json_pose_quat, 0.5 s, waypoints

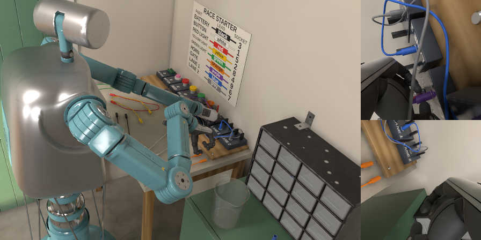R 502 -199 134, 7 -42 -91, 99 16 0, 12, tips 18 28 107, 17 66 108, 6 44 75. L 735 94 56, 61 56 -56, -67 74 0, 10, tips 17 -30 107, 18 -65 108, 6 -44 72. Base. Camera -137 -1006 994, 44 69 -58, 87 -48 9
{"right": {"position": [0.502, -0.199, 0.134], "rotation": [0.166, 0.634, 0.742, -0.140], "gripper": 0.012, "thumb": [0.018, 0.028, 0.107], "index": [0.017, 0.066, 0.108], "middle": [0.006, 0.044, 0.075]}, "left": {"position": [0.735, 0.094, 0.056], "rotation": [0.438, -0.319, 0.823, 0.168], "gripper": 0.010, "thumb": [0.017, -0.030, 0.107], "index": [0.018, -0.065, 0.108], "middle": [0.006, -0.044, 0.072]}, "base": [0.000, 0.000, 0.000]}

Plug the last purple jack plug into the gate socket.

{"right": {"rotation": [0.167, 0.634, 0.742, -0.140], "thumb": [0.017, 0.027, 0.106]}, "left": {"position": [0.731, 0.091, 0.060], "rotation": [0.438, -0.319, 0.823, 0.169], "gripper": 0.012, "thumb": [0.017, -0.027, 0.106], "index": [0.017, -0.067, 0.107], "middle": [0.006, -0.043, 0.074]}}
